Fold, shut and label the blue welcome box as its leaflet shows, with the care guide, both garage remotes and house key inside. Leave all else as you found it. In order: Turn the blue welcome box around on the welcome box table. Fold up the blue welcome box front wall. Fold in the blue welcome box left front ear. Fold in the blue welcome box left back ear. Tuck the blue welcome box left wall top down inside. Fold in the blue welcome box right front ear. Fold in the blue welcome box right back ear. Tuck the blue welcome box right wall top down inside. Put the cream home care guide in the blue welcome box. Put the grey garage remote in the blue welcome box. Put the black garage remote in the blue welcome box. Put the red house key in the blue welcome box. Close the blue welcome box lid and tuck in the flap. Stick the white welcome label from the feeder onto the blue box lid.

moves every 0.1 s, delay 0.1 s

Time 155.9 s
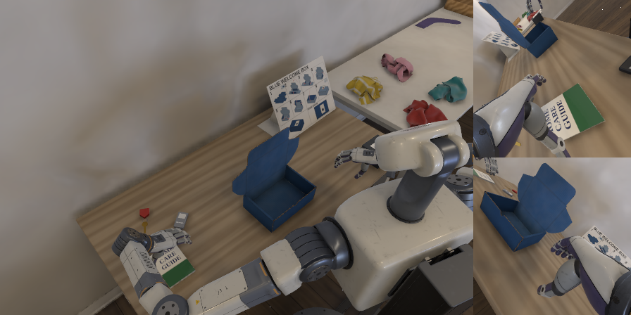C546 R611761480468594514413466536080t515500624i522594626m504594626r487595621l473592608e714690433 L441781395502600502423503437096t515536606i521371607m504369608r487369605l469375583e464714319

L501513499t500495505i500505505m500506505r500505505l501504505
L502526497i500505504
L502527497499500500500i500506504m500506504r500506505
L501519499t500497502i500506504m500506504r500506505l501504504
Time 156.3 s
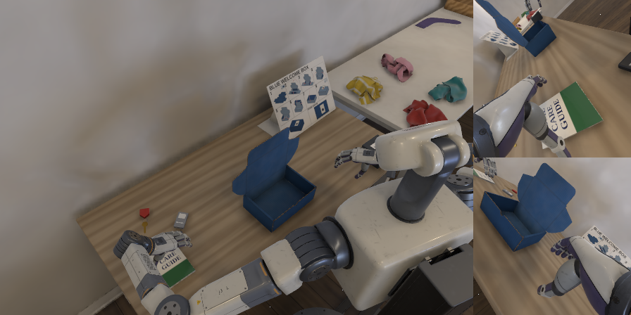C546 R611761480468594514413466536080t515500624i522594626m504594626r487595621l473592608e714690433 L441787394502600502423503437096t515532610i521375611m504374613r487373609l470378588e466718320

L500510500t500498502m500505504r500506504l501504504
L500506500t500497502i500503503m500504504r500506504
Lt500497502i500503503m500505504r500506504l501503503
L500501500t500497502i500504503m500505504r500505504l501503503
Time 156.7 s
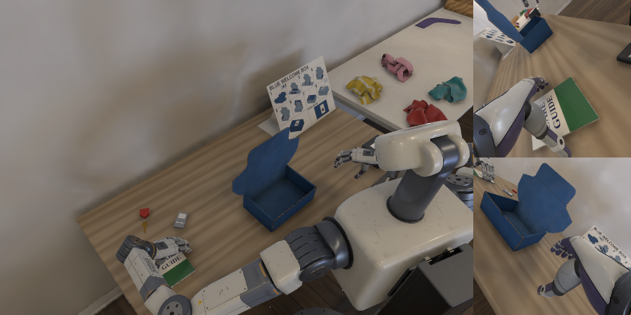C546 R611761480468594514413466536080t515500624i522594626m504594626r487595621l473592608e714690432 L441792394502600501423502437096t515529613i521380615m504380617r487381614l471382592e466720321

Li500505504m500506504r500505503l500503503
Lt500498501i500505503m500506503r500506503l500504504
Lt499497501i500505503m500506503r500506503l500505504
Lt500496503i500506504m500506503l500505504
